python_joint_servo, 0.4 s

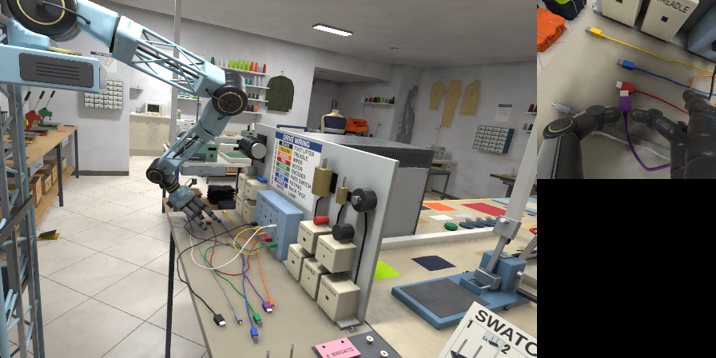R joints 1 102 36 110 19 -75 39, 529 295 40, 62 5 -78, 26 -96 15, 12, tips 0 -20 158, 30 99 175, 0 15 160, -30 99 174. Torso joints 949. Base. Camera 230 -982 565, 43 87 -24, 90 -41 11
arm.servo_j([0.019, 1.787, 0.624, 1.912, 0.338, -1.313, 0.672])
arm.gripper.move(0.012)
arm.move_thumb(0.000, -0.020, 0.158)
arm.move_index(0.030, 0.099, 0.175)
arm.move_middle(0.000, 0.015, 0.160)
arm.move_ring(-0.030, 0.099, 0.174)
torso.move(0.949)
base.move(0.000, 0.000, 0.000)

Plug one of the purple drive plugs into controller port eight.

arm.servo_j([0.025, 1.759, 0.636, 1.947, 0.355, -1.326, 0.668])
arm.gripper.move(0.000)
arm.move_thumb(0.000, -0.001, 0.147)
arm.move_index(0.030, 0.098, 0.175)
arm.move_middle(0.000, -0.013, 0.141)
arm.move_ring(-0.030, 0.095, 0.176)
